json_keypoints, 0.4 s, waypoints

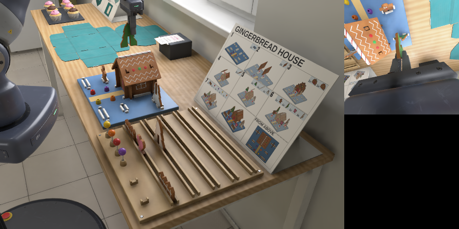R 341 496 177, 0 0 -100, -52 86 0, 6. Base. Camera 578 -691 620, -6 82 -57, 100 8 1
{"arm": {"points": [341.5, 496.7, 297.2, 348.0, 485.1, 177.2, 334.5, 507.6, 177.1]}, "base": [0.0, 0.0, 0.000]}

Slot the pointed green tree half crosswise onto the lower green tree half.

{"arm": {"points": [342.5, 497.6, 234.4, 348.4, 487.1, 114.5, 336.2, 507.4, 114.4]}}
